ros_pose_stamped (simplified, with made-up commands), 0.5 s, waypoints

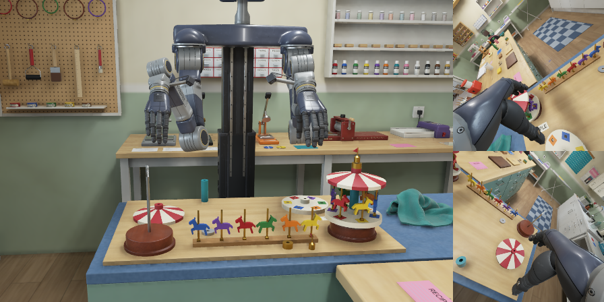R 397 -294 248, 0 0 -100, 100 0 0, 96, tips 15 -12 123, 21 106 124, 4 106 125, -13 107 122, -28 104 102. L 545 119 261, 0 0 -100, -100 0 0, 96, tips 15 12 123, 21 -106 124, 4 -106 125, -13 -107 122, -28 -104 102. Base. Camera 1675 -220 470, -97 10 -21, 10 100 1
right_pose: {position: {x: 0.3973, y: -0.2943, z: 0.2475}, orientation: {x: -0.707, y: -0.707, z: 0.001, w: 0.002}}
right_gripper: {position: 0.0960}
right_thumb: {thumb_x: 0.0149, thumb_y: -0.0120, thumb_z: 0.1231}
right_index: {index_x: 0.0211, index_y: 0.1056, index_z: 0.1242}
right_middle: {middle_x: 0.0039, middle_y: 0.1063, middle_z: 0.1253}
right_ring: {ring_x: -0.0126, ring_y: 0.1067, ring_z: 0.1216}
right_little: {little_x: -0.0282, little_y: 0.1043, little_z: 0.1022}
left_pose: {position: {x: 0.5454, y: 0.1189, z: 0.2612}, orientation: {x: 0.707, y: -0.707, z: -0.002, w: 0.001}}
left_gripper: {position: 0.0960}
left_thumb: {thumb_x: 0.0150, thumb_y: 0.0120, thumb_z: 0.1231}
left_index: {index_x: 0.0211, index_y: -0.1056, index_z: 0.1242}
left_middle: {middle_x: 0.0040, middle_y: -0.1062, middle_z: 0.1253}
left_ring: {ring_x: -0.0126, ring_y: -0.1069, ring_z: 0.1215}
left_little: {little_x: -0.0282, little_y: -0.1044, little_z: 0.1022}
base: {forward: 0.0000, left: 0.0000, turn_left: 0.000}

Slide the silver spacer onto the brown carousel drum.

right_pose: {position: {x: 0.3961, y: -0.2952, z: 0.1575}, orientation: {x: -0.707, y: -0.707, z: 0.000, w: 0.001}}
left_pose: {position: {x: 0.5440, y: 0.1180, z: 0.1714}, orientation: {x: 0.707, y: -0.707, z: -0.002, w: 0.001}}
base: {forward: -0.0002, left: -0.0002, turn_left: 0.000}
